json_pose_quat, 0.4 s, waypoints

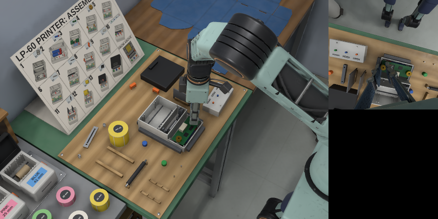R 454 -78 50, 1 0 -100, -48 88 -1, 17. Base. Camera 120 628 1093, 32 -52 -79, -85 -53 0
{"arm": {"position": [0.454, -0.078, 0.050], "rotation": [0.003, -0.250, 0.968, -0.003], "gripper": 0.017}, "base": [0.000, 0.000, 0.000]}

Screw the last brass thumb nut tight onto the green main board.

{"arm": {"rotation": [0.003, -0.249, 0.969, -0.002], "gripper": 0.032}}
